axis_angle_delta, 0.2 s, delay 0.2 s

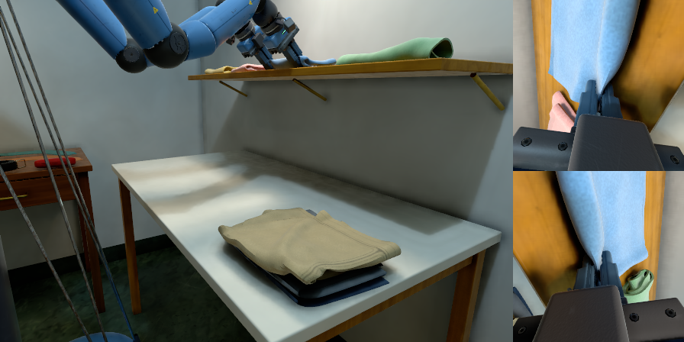R 735 -75 423, 72 -1 -70, 70 0 72, 10. L 734 78 423, 71 0 -70, -70 -1 -71, 9. Base. Camera 59 -899 350, 52 82 -25, 84 -54 0

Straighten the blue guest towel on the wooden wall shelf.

right position: -0.2 0.0 0.1; rotation: 0.03 1.00 0.00 8.1; gripper: 4.6
left position: -0.3 -0.1 0.1; rotation: -0.01 1.00 -0.06 7.8; gripper: 4.6
base: 0.0 0.0 0.0
